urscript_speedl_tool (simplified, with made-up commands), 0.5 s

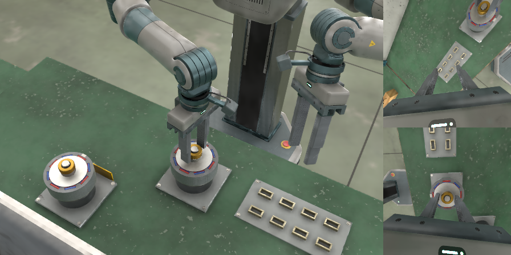R 6 808 633, -1 100 0, -65 -1 -76, 49. L 237 708 557, -9 94 -32, -27 28 92, 60. Camera 936, 0 75 66, 100 0 0

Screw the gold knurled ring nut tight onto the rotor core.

right: speedl(in_tool([-0.001, -0.001, 0.000, 0.01, 0.01, -2.04]), a=5)
right: rq_move(158)
left: speedl(in_tool([0.000, 0.000, 0.000, 0.00, 0.00, 0.00]), a=5)
left: rq_move(136)
